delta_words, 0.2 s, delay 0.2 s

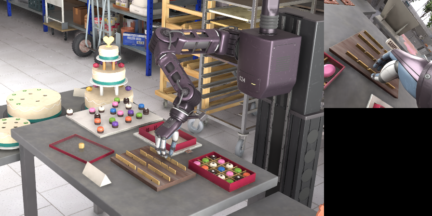R 41 790 1585, 0 100 0, -78 0 -63, 14, tips 12 26 105, 20 52 105, 5 53 105, -8 34 56, -18 33 50. Base. Camera 828, 1 37 93, 100 -3 0

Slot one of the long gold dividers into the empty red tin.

R down 11 tipaway 0 close 1t500500499i500500500m500500500l500500500
